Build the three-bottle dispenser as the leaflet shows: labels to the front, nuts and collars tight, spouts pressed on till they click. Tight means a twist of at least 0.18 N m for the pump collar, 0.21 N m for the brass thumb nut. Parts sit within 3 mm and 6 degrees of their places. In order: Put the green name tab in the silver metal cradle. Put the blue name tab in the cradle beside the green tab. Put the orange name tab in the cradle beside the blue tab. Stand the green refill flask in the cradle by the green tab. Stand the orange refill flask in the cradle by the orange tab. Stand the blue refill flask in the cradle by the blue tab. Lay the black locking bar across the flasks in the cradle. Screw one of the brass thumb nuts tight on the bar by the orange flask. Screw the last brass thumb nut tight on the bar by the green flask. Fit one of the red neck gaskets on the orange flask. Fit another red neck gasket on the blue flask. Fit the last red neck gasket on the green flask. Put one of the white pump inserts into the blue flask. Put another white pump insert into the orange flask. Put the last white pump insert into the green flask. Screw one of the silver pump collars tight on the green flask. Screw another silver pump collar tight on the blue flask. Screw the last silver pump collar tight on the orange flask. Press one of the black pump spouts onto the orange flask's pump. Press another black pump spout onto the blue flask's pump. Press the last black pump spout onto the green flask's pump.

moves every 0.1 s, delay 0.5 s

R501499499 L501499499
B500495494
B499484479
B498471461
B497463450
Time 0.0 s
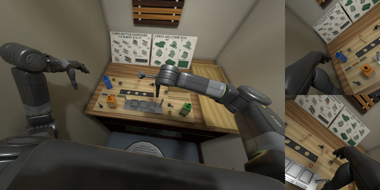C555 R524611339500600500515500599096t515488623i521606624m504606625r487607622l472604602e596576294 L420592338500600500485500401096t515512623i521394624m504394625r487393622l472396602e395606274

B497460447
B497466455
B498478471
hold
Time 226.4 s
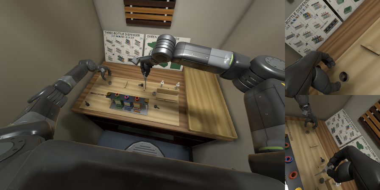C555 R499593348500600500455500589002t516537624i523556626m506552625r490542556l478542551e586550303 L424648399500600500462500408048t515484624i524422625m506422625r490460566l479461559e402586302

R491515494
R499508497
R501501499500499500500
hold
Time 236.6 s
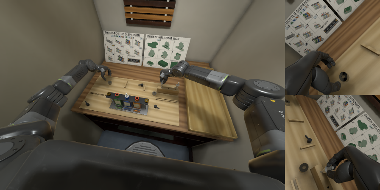C555 R540636375500600500462500592006t515534625i524554626m507554626r490540566l479540559e599568294 L424648399500600500462500408048t515484624i524422625m506422625r490460566l479461559e402586302

R500455499r500500497l500500498
R496449494
R487449486500501500500t502511496r500501497l500500498
R474458476m500495498r500501497l500501498
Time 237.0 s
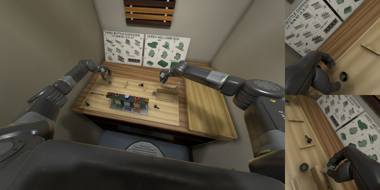C555 R540634374500600500462500592003t515537624i524555626m506556625r490540563l479540556e600567293 L424648399500600500462500408048t515484624i524422625m506422625r490460566l479461559e402586301

R463465468500502500500t502513495i498494498m500494497l500501498
R456474462t502514495i498493497m499493497r500501498l500501498
R451478458500502500500
R450480457r500501499l500501499
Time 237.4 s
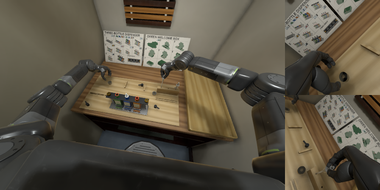C555 R539617373500600500462500593003t515537625i524553625m506555625r490540560l479540554e602558293 L424648399500600500462500408048t515484624i524422625m506422625r490460566l479461559e402586301

R450481456499502500500
R451483457499502500500
R453486459500502500500m500495497r499502499
R461492466
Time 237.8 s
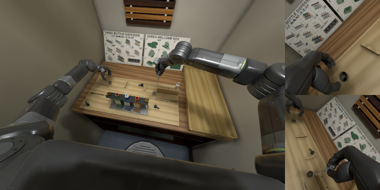C555 R523604360500600501464499593002t515538624i525554625m506555625r490541557l478541551e599552296 L424648399500600500462500408048t515484624i524422625m506422625r490460566l479461559e402586302

R473500475500501500500
R486504486
hold
R500501498
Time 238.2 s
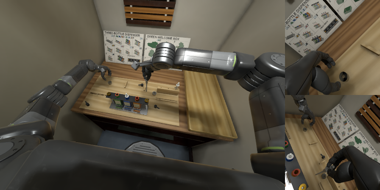C555 R502597343500600500467500595001t515538624i525553625m505555625r490542556l478542551e587547302 L424648399500600500462500408048t515484624i524422625m506422625r490460566l479461559e402586302

hold
hold
hold
hold
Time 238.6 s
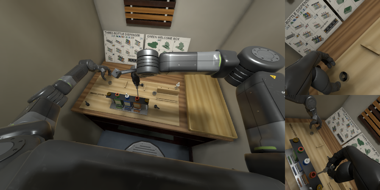C555 R492597334500600501469499595001t515538624i525554625m505555624r489543556l478542551e580547305 L424648399500600500462500408048t515484624i524422625m506422625r490460566l479461559e402586302

R501499498501500501500
R502501497502500503500
R502504497
R501506498
R500509499501500500500
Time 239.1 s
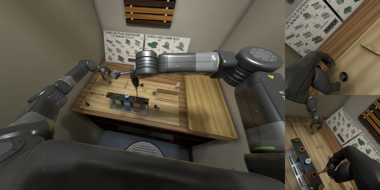C555 R492597334500600501469499595001t515538624i525554625m505555624r489543556l478542551e580547305 L424648399500600500462500408048t515484624i524422625m506422625r490460566l479461559e402586302

R501512499
R503513500
R505513502
R504513502
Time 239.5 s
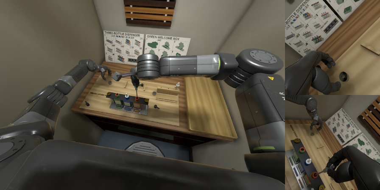C555 R492599334497600502469497595001t515538624i525554625m505555624r489543556l478542551e581549305 L424648399500600500462500408048t515484624i524422625m506422625r490460566l479461559e402586302

R502515500
R499521497
R498526496
R498527496
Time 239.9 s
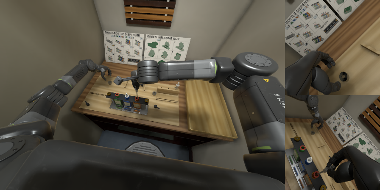C555 R493604334498600503469497595001t515538624i525554625m505555624r489543556l478542551e582552304 L424648399500600500462500408048t515484624i524422625m506422625r490460566l479461559e402586302

R500522498
R501513499
R501506499
R501502499
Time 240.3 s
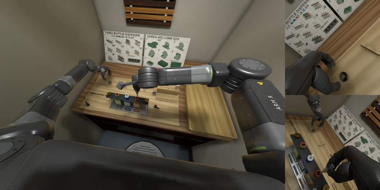C555 R492613334498600503469497595001t515538624i525554625m505555624r489543556l478542551e581557304 L424648399500600500462500408048t515484624i524422625m506422625r490460566l479461559e402586302

hold
R501499499
hold
hold
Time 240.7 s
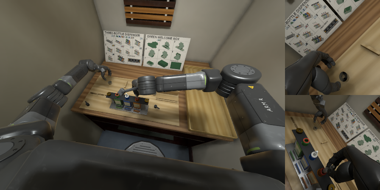C555 R492620334498600503469497595001t515538624i525554625m505555624r489543556l478542551e580561304 L424648399500600500462500408048t515484624i524422625m506422625r490460566l479461559e402586302

hold
R501500499
R501502499
R501504499
R501504499
R501505499
R501505498
R501505498
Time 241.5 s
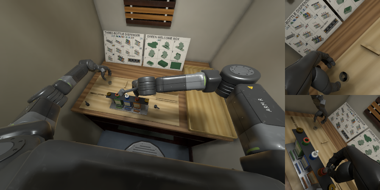C555 R492620334498600503469497595001t515538624i525554625m505555624r489543556l478542551e580561304 L424648399500600500462500408048t515484624i524422625m506422625r490460566l479461559e402586302

R501504499
R501505499
R500505499
R500505499
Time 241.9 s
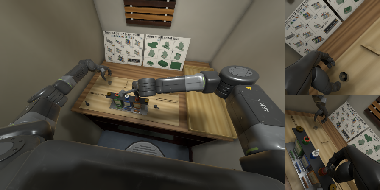C555 R492623334498600503469497595001t515538624i525554625m505555624r489543556l478542551e580563304 L424648399500600500462500408048t515484624i524422625m506422625r490460566l479461559e402586302

R501505499
R501505499t502512496i497493498m500495498
R501503499t501506498i499498499m501499499r500498502l501499502
R501501499t500496500i500506500m501507501r500499504l501497504
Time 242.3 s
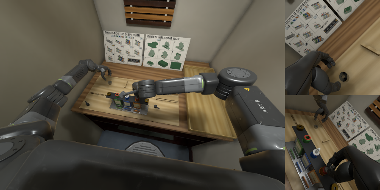C555 R492625334498600503469497595001t515538624i525554625m505555624r489543556l478542551e580564304 L424648399500600500462500408048t515484624i524422625m506422625r490460566l479461559e402586302

Rt500490501i499510500m501511501r500498509l500499505
Rt500489501i499512500m500510501r500499505l500499504
Ri499508500m500506500
Rt500497500i500503500m500502500r500500502l500500502
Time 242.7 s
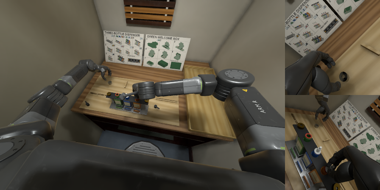C555 R492628334498600503469497595002t515538624i524554626m505555625r489543556l478542551e580566303 L424648399500600500462500408048t515484624i524422625m506422625r490460566l479461559e402586302

Rr500499503
R501493499r500500502l501500502
R501484499r500500501
R507474501m500499500
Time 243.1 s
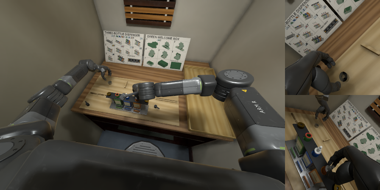C555 R492628334498600503469497595022t515529625i524565626m506566626r490541563l478540556e580566303 L424648399500600500462500408048t515484624i524422625m506422625r490460566l479461559e402586302

R516467505500501500500l500499501
R530471512
R544483519500502499500
R555495523499503499500
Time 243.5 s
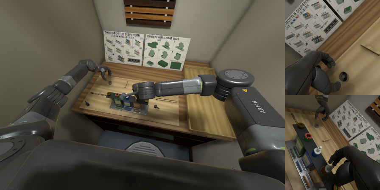C555 R492625334498600503469496595025t515527624i524567626m506567626r490540566l479540558e580564303 L424648399500600500462500408048t515484624i524422625m506422625r490460566l479461559e402586302

R558502525499503500500
R559505525499503500500
R558507525
R558507525500503499500
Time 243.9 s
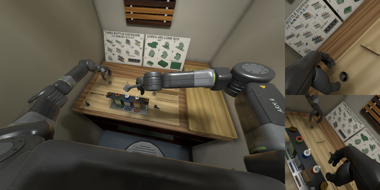C555 R503615339498600503470497595024t515527625i524567626m506566626r490540566l478539559e590557301 L424648399501600500462500408048t515484624i524422625m506422625r490460566l479461559e402586302

R560508525499503499500
R559508525499503500500
R559508525500503500500
R556509524500503500500
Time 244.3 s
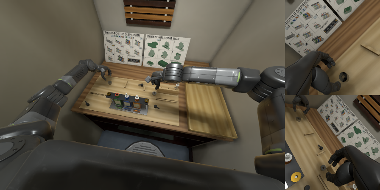C555 R526617350499600502474498596024t515527625i524567626m506566626r490540566l478539559e605555292 L424648399500600500461500408048t515484624i524422625m506422625r490460566l479461559e402586302

R552509522500503499500
R541509517
R528511511
R514509505500501500500
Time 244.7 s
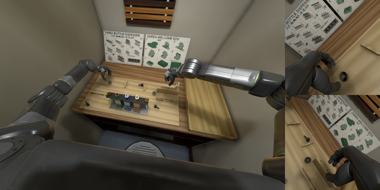C555 R551621361499600500478499598024t515527625i524567626m506566626r490540566l478539559e614555284 L424648399500600500462500408048t515484624i524422625m506422625r490460566l479461559e402586302

R505504501
hold
hold
hold
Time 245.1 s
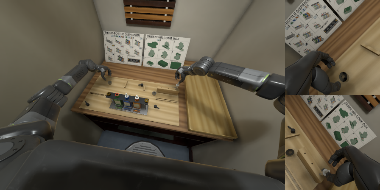C555 R568625368500600500480500598024t515527625i524567626m506566626r490540566l478539559e617557281 L424648399500600500462500408048t515484624i524422625m506422625r490460566l479461559e402586302

R500500499
R500506499
R500513499
R500518499
R500518499
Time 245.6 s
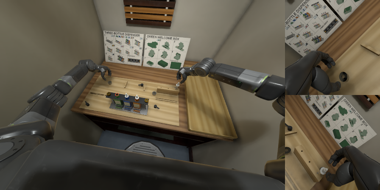C555 R569626369500600500481500598024t515527625i524567626m506566626r490540566l478539559e617557281 L424648399500600500462500408048t515484624i524422625m506422625r490460566l479461559e402586302

R500513499
R500508499t500503500i500497500m500497500
R500504499t500506500i500494500m500495500
Rm500494500
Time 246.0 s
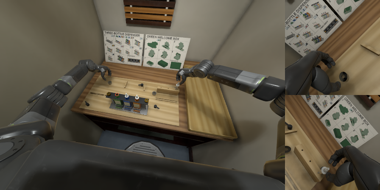C555 R569631369500600500481500598024t515527625i524567626m506566626r490540566l478539559e616560282 L424648399500600500462500408048t515484624i524422625m506422625r490460566l479461559e402586302

R501500499t500505500i500494500m500494500
Rt500505500i500494500m500494500
Rt500505500i500494500m500494500
Rt500505500i500494500m500494500
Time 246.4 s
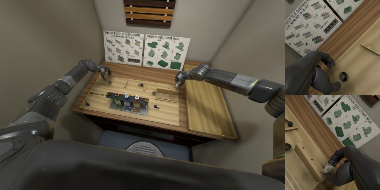C555 R569636369500600500481500598019t515530625i524564626m506563626r490540566l478539559e615562282 L424648399500600500462500408048t515484624i524422625m506422625r490460566l479461559e402586302

Rt500502499i500498499m500499499
Rt501507497i499497498m500497498
Rt501513495i498495497m499495496r500500497l501501498
Rt502516495i498493498m499493497l501501497
